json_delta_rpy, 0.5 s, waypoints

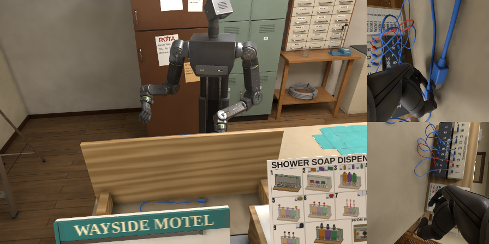R 416 -380 152, 55 -48 -68, 65 76 0, 16, tips 14 19 91, 14 60 91, 5 37 62, -8 34 55, -18 33 50. L 423 117 5, 40 61 -68, -84 55 0, 5, tips 15 -26 90, 15 -49 92, 5 -38 53, -8 -36 46, -18 -35 42. Base. Camera 1698 148 1019, -82 -18 -54, -19 98 -4

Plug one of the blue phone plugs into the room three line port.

{"right": {"position": {"x": -0.2, "y": -0.1, "z": 0.1}, "rotation": {"roll": -0.1, "pitch": 0.0, "yaw": 0.0}, "thumb": {"thumb_x": 0.0, "thumb_y": 0.1, "thumb_z": 0.0}, "index": {"index_x": -0.5, "index_y": 0.8, "index_z": -0.4}, "middle": {"middle_x": 0.0, "middle_y": 0.0, "middle_z": -0.8}, "ring": {"ring_x": 0.0, "ring_y": 0.0, "ring_z": 0.1}, "little": {"little_x": 0.2, "little_y": 0.0, "little_z": 0.1}}, "left": {"position": {"x": 48.1, "y": 5.4, "z": 51.8}, "rotation": {"roll": 0.0, "pitch": 0.2, "yaw": -15.2}, "grip": 0.00, "thumb": {"thumb_x": 1.0, "thumb_y": -8.0, "thumb_z": -4.0}, "index": {"index_x": 1.1, "index_y": 7.5, "index_z": -4.4}, "middle": {"middle_x": 0.0, "middle_y": 0.7, "middle_z": -0.3}, "ring": {"ring_x": 0.0, "ring_y": -1.0, "ring_z": 0.0}, "little": {"little_x": 0.3, "little_y": 0.0, "little_z": -0.1}}}
